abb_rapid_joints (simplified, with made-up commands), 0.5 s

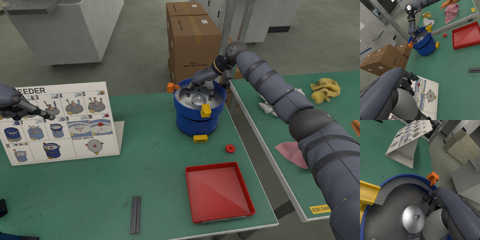R joints 67 27 -51 62 84 -77 -46, 658 -149 987, 0 0 -100, 35 94 0, 53, tips 15 1 124, 15 93 125, 6 44 74, -10 40 66, -22 39 59. L joints 76 87 -56 116 113 -74 -25, 419 332 1134, 0 0 -100, -58 82 0, 71, tips 15 12 123, 15 -104 124, 6 -44 75, -10 -40 66, -21 -39 60. Torso joints 729. Base. Head -6 48. Camera 129 -8 1438, 67 -7 -74, -11 -99 0
T_ROB_R: MoveAbsJ [66.6,27.1,-50.5,62.4,83.9,-76.8,-45.6], v10, fine, tool0;
T_ROB_R: g_MoveTo 52.5;
T_ROB_R: Set_thumb [15.2,0.8,124.4];
T_ROB_R: Set_index [14.7,93.0,125.4];
T_ROB_R: Set_middle [6.3,43.5,73.9];
T_ROB_R: Set_ring [-10.2,40.2,65.8];
T_ROB_R: Set_little [-21.5,39.3,59.1];
T_ROB_L: MoveAbsJ [75.7,87.1,-56.3,115.7,113.5,-74.0,-25.0], v10, fine, tool0;
T_ROB_L: g_MoveTo 71.0;
T_ROB_L: Set_thumb [15.1,12.3,123.0];
T_ROB_L: Set_index [15.3,-103.7,124.4];
T_ROB_L: Set_middle [6.0,-43.7,74.5];
T_ROB_L: Set_ring [-9.6,-39.7,66.4];
T_ROB_L: Set_little [-21.5,-39.0,59.9];
Set_torso [728.6];
Set_base [0.0,0.0,0.0];
Set_head [-6.4,47.9];

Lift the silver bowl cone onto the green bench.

T_ROB_R: MoveAbsJ [65.3,26.8,-50.7,61.8,83.3,-75.4,-46.7], v40, fine, tool0;
T_ROB_R: g_MoveTo 45.9;
T_ROB_R: Set_thumb [15.1,5.7,124.4];
T_ROB_R: Set_index [14.7,88.0,125.4];
T_ROB_R: Set_middle [6.3,43.5,74.0];
T_ROB_R: Set_ring [-10.3,40.1,65.8];
T_ROB_R: Set_little [-21.2,39.4,59.1];
T_ROB_L: MoveAbsJ [75.7,87.0,-56.3,115.7,113.4,-74.0,-24.9], v10, fine, tool0;
T_ROB_L: g_MoveTo 71.2;
T_ROB_L: Set_thumb [15.0,12.0,123.1];
T_ROB_L: Set_index [16.1,-105.7,124.2];
T_ROB_L: Set_middle [6.0,-43.7,74.4];
T_ROB_L: Set_little [-21.5,-38.5,59.8];
Set_base [-0.2,0.0,0.0];
Set_head [-6.5,48.0];
